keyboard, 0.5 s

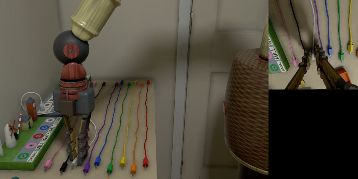R -154 411 594, -2 100 -7, 98 1 -21, 13. Base. Camera 433, 0 36 93, 100 1 0

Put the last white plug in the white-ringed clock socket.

> d1 r23 w8 x13
